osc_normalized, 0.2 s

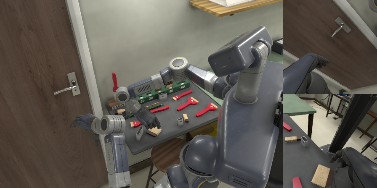R 458 -134 64, -1 -31 -95, -99 14 -3, 46, tips 15 5 124, 15 88 125, 6 44 74, -10 40 66, -21 39 59. L 578 181 230, 38 8 -92, -90 27 -35, 96, tips 15 12 123, 21 -106 124, 4 -106 125, -13 -107 122, -28 -104 102. Base. Camera -32 650 959, 45 -66 -60, -85 -52 -7

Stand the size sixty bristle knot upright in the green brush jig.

[-0.017, 0.041, -0.070, -0.010, 0.045, 0.057, 0.04, 0.000, 0.000, 0.000, 0.000, 0.000, 0.000, 0.000, 0.000, 0.000, 0.000, 0.000, 0.000, 0.000, 0.000, 0.000, 0.000, 0.000, 0.000, 0.000, 0.000, 0.000, -1.00, 0.000, 0.000, 0.000, 0.000, 0.000, 0.000, 0.000, 0.000, 0.000, 0.000, 0.000, 0.000, 0.000, 0.000, 0.000, 0.000, 0.000, 0.000]
